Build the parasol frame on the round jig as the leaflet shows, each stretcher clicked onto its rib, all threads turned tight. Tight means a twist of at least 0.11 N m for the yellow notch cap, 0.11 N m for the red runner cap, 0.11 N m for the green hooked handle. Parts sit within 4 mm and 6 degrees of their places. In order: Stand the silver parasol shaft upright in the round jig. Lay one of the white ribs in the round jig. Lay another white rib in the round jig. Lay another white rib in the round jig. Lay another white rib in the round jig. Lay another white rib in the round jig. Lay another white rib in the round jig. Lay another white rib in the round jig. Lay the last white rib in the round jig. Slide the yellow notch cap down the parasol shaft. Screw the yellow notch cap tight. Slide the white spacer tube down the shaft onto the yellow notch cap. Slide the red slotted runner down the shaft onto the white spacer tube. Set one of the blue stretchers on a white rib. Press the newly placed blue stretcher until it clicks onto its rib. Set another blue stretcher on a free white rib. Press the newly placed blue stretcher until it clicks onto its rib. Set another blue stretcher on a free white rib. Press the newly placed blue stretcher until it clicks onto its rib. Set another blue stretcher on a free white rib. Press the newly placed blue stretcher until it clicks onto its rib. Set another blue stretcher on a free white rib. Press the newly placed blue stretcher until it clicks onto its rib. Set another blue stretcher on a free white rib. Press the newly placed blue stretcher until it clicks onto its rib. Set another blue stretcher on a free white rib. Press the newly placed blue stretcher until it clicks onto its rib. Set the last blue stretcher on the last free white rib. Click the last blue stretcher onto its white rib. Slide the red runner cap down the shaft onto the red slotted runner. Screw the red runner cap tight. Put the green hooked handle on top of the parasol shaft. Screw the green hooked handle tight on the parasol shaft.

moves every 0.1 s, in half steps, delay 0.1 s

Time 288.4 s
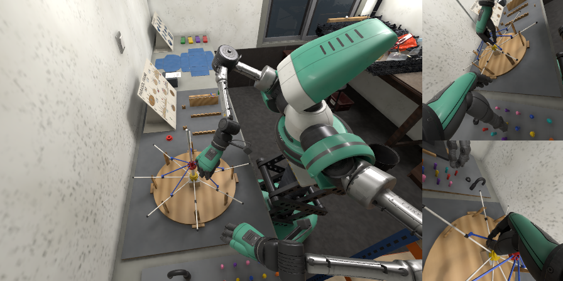C547 R494668360488599502435494425000t516538624i517553626m507544568r490541561l479540555e513598460 L523664297500600500568500427096t515512623i521394624m504394625r488393622l472396602e620610273

R501506502495500498500
R499510503492502497500
R497512503492502495500
R497514503492500497500
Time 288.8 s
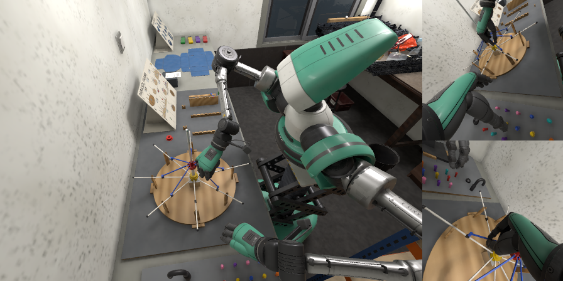C547 R494669361489599499434492425000t516538624i517553626m507544568r490541561l479540555e512599462 L523664297500600500568500427096t515512623i521394624m504394625r488393622l472396602e620610273

R498512501494500496500
R498510501497500497500
R498506501
R498504501499498498500
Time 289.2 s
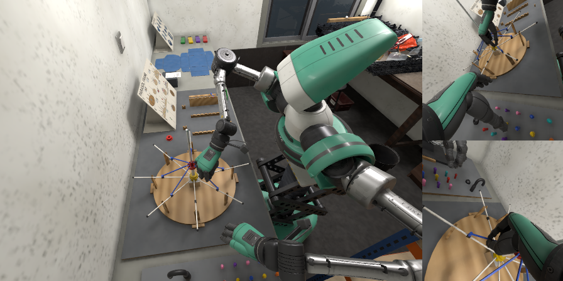C547 R494672361492600495434491426000t516538624i517553626m507544568r490541561l479540555e512602464 L523664297500600500568500427096t515512623i521394624m504394625r488393622l472396602e620610273

R499502498t500504499i500496499
Rt500501500i500499500
R499498498t500499500i500501500
Rt500499500i500501500
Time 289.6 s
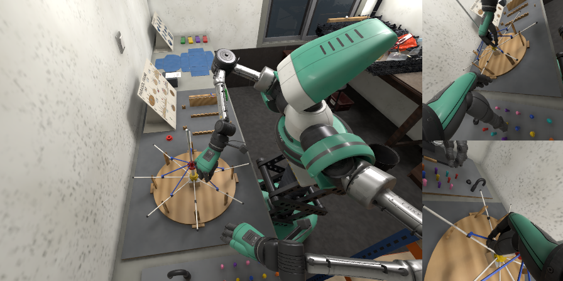C547 R493673361493600494434491425000t516538625i516554626m507544568r490541561l479540555e511603464 L523664297500600500568500427096t515512623i521394624m504394625r488393622l472396602e620610273

Rt500498500i500503500
R500500500t501498499i500505500
Rt501495500i499511500m500500501r500500501l500500501
Rt500495499i498514499m500500503r500500502l500500502
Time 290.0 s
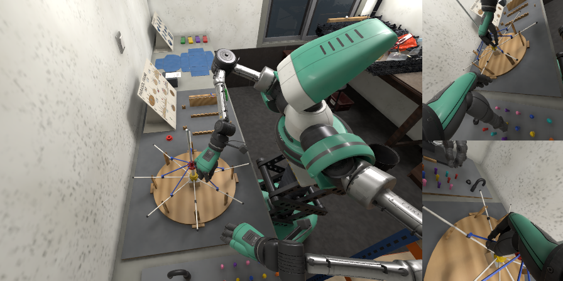C547 R493673360493600494434491425000t516535625i517552626m507544568r490541561l479540555e511603464 L523664297500600500568500427096t515512623i521394624m504394625r488393622l472396602e620610273

Rt499497500i499507499m500500504l500499503
Rt499501500i499501500m500500502r500500502
Ri500498500m500500502r500500502
Rr500500502l501500501
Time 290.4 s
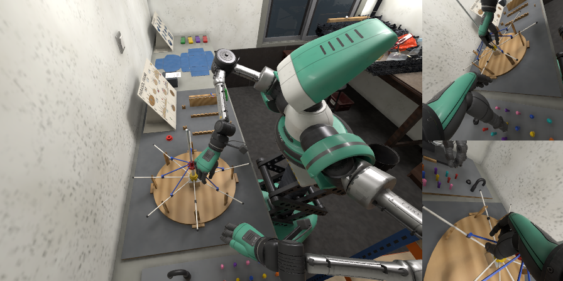C547 R493673360493600494434491425007t515531624i515563626m507544572r490541563l478539558e511603464 L523664297500600500568500427096t515512623i521394624m504394625r488393622l472396602e620610273

Rm499500502r500500502
R503492501
R504486500498502501500m500500501l500500501
R507482497498512501500
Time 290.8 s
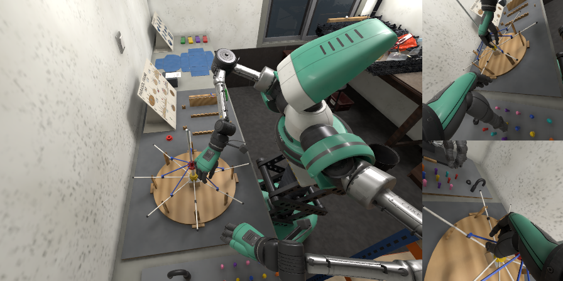C547 R493672360493600494434491425005t515533624i516561625m506544574r490541566l479539559e512603464 L523664297500600500568500427096t515512623i521394624m504394625r488393622l472396602e620610273

R511482496499522498500
R520486490499534498500e502480465
R525494486497546497500e500480451
R527500486497552497500e497488443
